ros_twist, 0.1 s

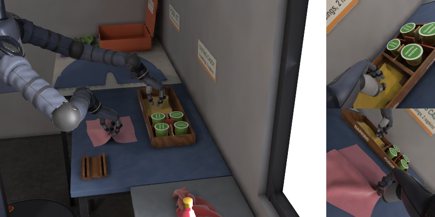R 435 -135 45, -1 0 -100, 99 15 -1, 0, tips 14 43 123, 22 54 127, 4 63 124, -13 52 121, -28 55 109. L 678 34 72, -1 0 -100, -93 36 1, 10, tips 15 -35 124, 21 -59 126, 4 -60 125, -13 -60 122, -28 -61 110. Base. Camera 244 -1779 960, 23 87 -44, 97 -26 -1

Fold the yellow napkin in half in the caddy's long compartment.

right_twist: {linear: {x: 0.000, y: 0.000, z: 0.000}, angular: {x: 0.00, y: 0.00, z: 0.00}}
right_gripper: {position: 0.000}
right_thumb: {thumb_x: 0.000, thumb_y: 0.000, thumb_z: 0.000}
right_index: {index_x: 0.000, index_y: 0.000, index_z: 0.000}
right_middle: {middle_x: 0.000, middle_y: 0.000, middle_z: 0.000}
right_ring: {ring_x: 0.000, ring_y: 0.000, ring_z: 0.000}
right_little: {little_x: 0.000, little_y: 0.000, little_z: 0.000}
left_twist: {linear: {x: 0.022, y: 0.000, z: -0.085}, angular: {x: 0.00, y: 0.00, z: 0.00}}
left_gripper: {position: 0.010}
left_thumb: {thumb_x: 0.000, thumb_y: 0.000, thumb_z: 0.000}
left_index: {index_x: 0.000, index_y: 0.000, index_z: 0.000}
left_middle: {middle_x: 0.000, middle_y: 0.000, middle_z: 0.000}
left_ring: {ring_x: 0.000, ring_y: 0.000, ring_z: 0.000}
left_little: {little_x: 0.000, little_y: 0.000, little_z: 0.000}
cmd_vel: {linear: {x: 0.000, y: 0.000}, angular: {z: 0.00}}
